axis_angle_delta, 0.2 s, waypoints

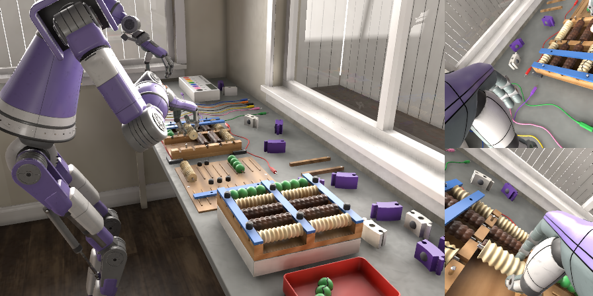R 381 -15 82, 17 0 -98, 98 -1 17, 12, tips 15 28 124, 15 66 125, 7 44 68, -10 40 61. L 350 358 196, 0 0 -100, -86 51 0, 61, tips 15 -9 124, 21 -85 125, 4 -85 125, -12 -85 122. Base. Camera 31 -1388 611, 30 87 -39, 95 -33 -1

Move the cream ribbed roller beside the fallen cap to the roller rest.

right position: 2.8 -3.5 1.6; rotation: -0.95 0.30 -0.12 0.1; gripper: 0.0; thumb: 0.1 1.8 -0.5; index: 0.2 -1.9 -0.6; middle: 0.0 0.0 -0.3; ring: 0.0 0.1 -0.3
left position: 0.0 0.0 0.0; gripper: 6.1; thumb: 0.0 0.1 0.0; index: 0.0 0.0 0.0; middle: 0.0 -0.1 -0.1; ring: 0.0 0.1 0.1
